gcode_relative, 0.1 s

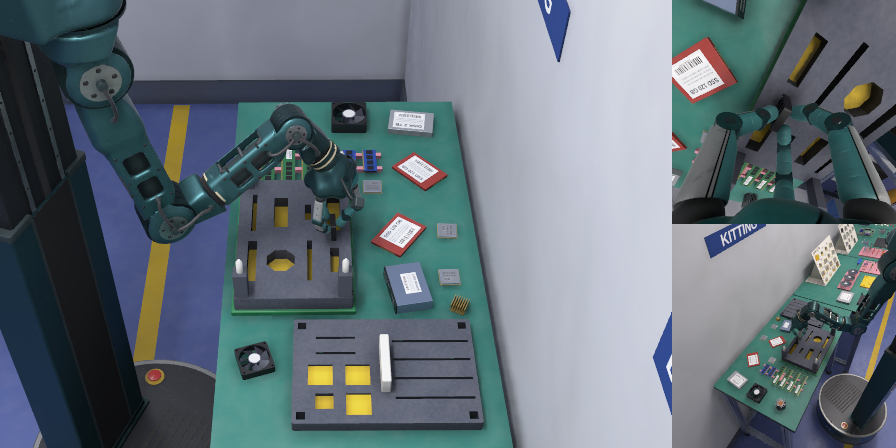R 360 257 85, 0 0 -100, -92 -38 0, 19, tips 0 -17 153, 15 9 153, -15 9 153. Base. Camera 808 -923 1351, -24 66 -71, 93 36 1

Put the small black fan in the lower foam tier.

G91 G1 X-0.2 Y0.0 Z0.6 A0.0 B0.0 C0.0 S5.4
M100 (thumb) 0.0 3.9 -1.5
M100 (index) -4.5 -2.6 -2.1
M100 (middle) 4.4 -2.5 -2.5
